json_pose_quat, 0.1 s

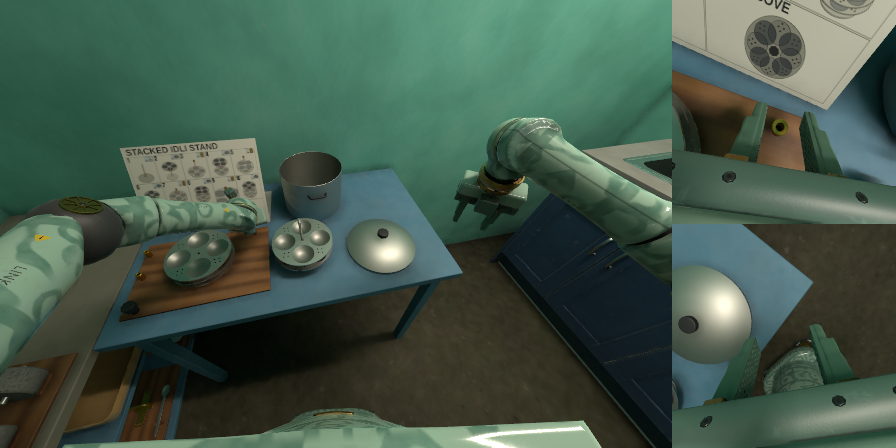R 486 -333 242, 14 -11 -98, -51 -86 2, 50. L 667 272 62, 60 22 -77, 34 -94 0, 34. Base. Head -2 47. Camera 129 -3 624, 68 -2 -73, -3 -100 0
{"right": {"position": [0.486, -0.333, 0.242], "rotation": [0.034, 0.962, -0.260, 0.080], "gripper": 0.050}, "left": {"position": [0.667, 0.272, 0.062], "rotation": [0.061, -0.926, -0.162, -0.337], "gripper": 0.034}, "base": [0.000, 0.000, 0.000], "head": [-0.034, 0.821]}

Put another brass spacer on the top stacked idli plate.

{"right": {"position": [0.486, -0.333, 0.243]}, "left": {"position": [0.665, 0.271, 0.045], "rotation": [0.057, -0.926, -0.164, -0.336]}}
